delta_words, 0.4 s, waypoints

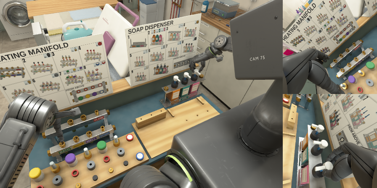R 317 609 829, 3 100 0, -97 3 25, 18, tips 12 22 104, 17 52 106, 3 54 105, -10 46 102, -23 48 92. L -253 463 333, 0 100 0, 46 0 -89, 81, tips 13 10 103, 18 -89 104, 3 -90 105, -11 -90 102, -24 -88 86. Base. Camera 794, 1 69 72, 100 -1 0

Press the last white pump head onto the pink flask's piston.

R right 2 up 2 away 2 ccw 1 close 15t504525492i499484494m500493498r500500500l500501500 L away 2 tipaway 0 B500500499
